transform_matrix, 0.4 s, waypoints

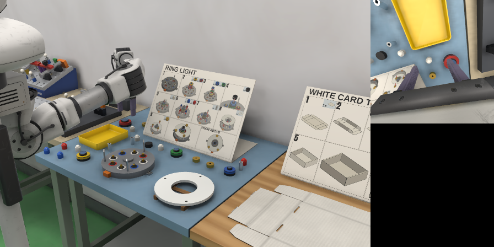R 822 223 91, -2 0 -100, 7 100 0, 72. Base. Camera -219 -927 668, 72 58 -38, 62 -78 -2
matrix: -0.997 0.074 -0.018 0.822 0.074 0.997 0.002 0.223 0.018 0.001 -1.000 0.091; gripper: 0.072
base: 0.000 0.000 0.000

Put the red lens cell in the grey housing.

matrix: -0.996 0.090 -0.008 0.856 0.090 0.996 0.003 0.282 0.009 0.002 -1.000 0.048
